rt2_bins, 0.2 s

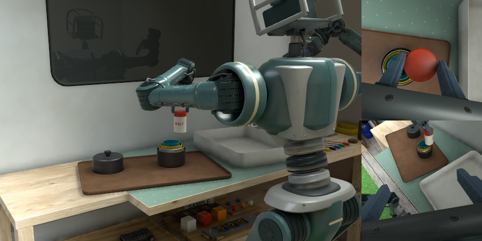R 302 -293 1272, 47 68 -57, 85 -53 7, 110. L 595 43 1055, 44 -16 -89, -35 -94 0, 52. Base. Camera -766 927 1338, 82 -54 -20, -55 -84 0

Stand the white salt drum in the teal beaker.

0 128 128 128 128 128 128 0 124 154 129 128 128 133 155 128 128 128
